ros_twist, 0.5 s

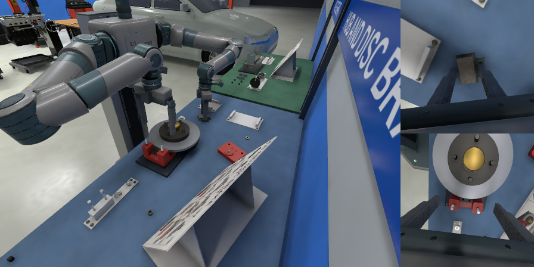R 421 -280 179, 0 0 -100, 100 1 0, 128. L 431 105 20, 0 0 -100, 62 -78 0, 53. Base. Camera 838 -722 607, -36 70 -62, 88 48 2

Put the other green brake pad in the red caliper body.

right_twist: {linear: {x: 0.000, y: 0.000, z: 0.000}, angular: {x: 0.00, y: 0.00, z: 0.00}}
right_gripper: {position: 0.128}
left_twist: {linear: {x: 0.000, y: 0.000, z: 0.001}, angular: {x: 0.00, y: 0.00, z: 0.00}}
left_gripper: {position: 0.026}
cmd_vel: {linear: {x: 0.000, y: 0.000}, angular: {z: 0.000}}
